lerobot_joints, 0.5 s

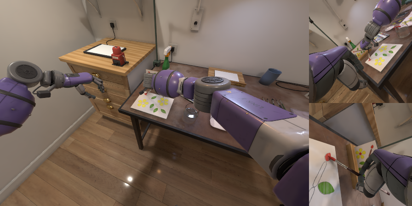R joints 101 17 -92 49 21 -56 48, 745 -208 64, 18 -53 -83, 98 8 16, 0, tips 17 37 106, 19 54 108, 6 45 63, -10 43 56. L joints 83 38 -39 80 89 -66 -39, 619 131 189, 13 -25 -96, -45 85 -28, 32, tips 15 -23 124, 21 -70 126, 4 -70 125, -13 -71 122. Torso joints 392. Base. Camera 176 -22 522, 66 -19 -72, -28 -96 0
{"right_j1.pos": 100.6, "right_j2.pos": 16.9, "right_j3.pos": -91.8, "right_j4.pos": 49.1, "right_j5.pos": 21.4, "right_j6.pos": -56.5, "right_j7.pos": 48.1, "right_grip.pos": 0, "right_thumb_x.pos": 17.4, "right_thumb_y.pos": 37.3, "right_thumb_z.pos": 106.1, "right_index_x.pos": 19.0, "right_index_y.pos": 54.1, "right_index_z.pos": 107.8, "right_middle_x.pos": 6.4, "right_middle_y.pos": 44.5, "right_middle_z.pos": 63.0, "right_ring_x.pos": -10.0, "right_ring_y.pos": 42.7, "right_ring_z.pos": 55.8, "left_j1.pos": 83.4, "left_j2.pos": 37.5, "left_j3.pos": -39.2, "left_j4.pos": 80.2, "left_j5.pos": 88.9, "left_j6.pos": -65.6, "left_j7.pos": -39.4, "left_grip.pos": 33, "left_thumb_x.pos": 14.9, "left_thumb_y.pos": -23.4, "left_thumb_z.pos": 124.4, "left_index_x.pos": 21.3, "left_index_y.pos": -70.3, "left_index_z.pos": 125.7, "left_middle_x.pos": 4.0, "left_middle_y.pos": -70.1, "left_middle_z.pos": 125.2, "left_ring_x.pos": -12.6, "left_ring_y.pos": -70.8, "left_ring_z.pos": 121.6, "t1.pos": 392.4, "forward.pos": 0.0, "left.pos": 0.0, "turn_left.pos": 0.0}

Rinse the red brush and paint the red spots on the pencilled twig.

{"right_j1.pos": 101.0, "right_j2.pos": 22.0, "right_j3.pos": -91.5, "right_j4.pos": 62.8, "right_j5.pos": 19.7, "right_j6.pos": -64.7, "right_j7.pos": 51.1, "right_grip.pos": 0, "right_thumb_x.pos": 18.2, "right_thumb_y.pos": 48.3, "right_thumb_z.pos": 101.1, "right_index_x.pos": 21.9, "right_index_y.pos": 40.7, "right_index_z.pos": 97.2, "right_middle_x.pos": 6.4, "right_middle_y.pos": 44.6, "right_middle_z.pos": 63.0, "right_ring_x.pos": -10.0, "right_ring_y.pos": 42.8, "right_ring_z.pos": 55.7, "left_j1.pos": 83.3, "left_j2.pos": 37.6, "left_j3.pos": -39.2, "left_j4.pos": 80.3, "left_j5.pos": 88.9, "left_j6.pos": -65.6, "left_j7.pos": -39.4, "left_grip.pos": 33, "left_thumb_x.pos": 15.0, "left_thumb_y.pos": -23.7, "left_thumb_z.pos": 124.4, "left_index_x.pos": 21.3, "left_index_y.pos": -70.4, "left_index_z.pos": 125.7, "left_middle_x.pos": 4.0, "left_middle_y.pos": -70.2, "left_middle_z.pos": 125.2, "left_ring_x.pos": -12.7, "left_ring_y.pos": -70.7, "left_ring_z.pos": 121.5, "t1.pos": 392.4, "forward.pos": 0.0, "left.pos": 0.0, "turn_left.pos": 0.0}
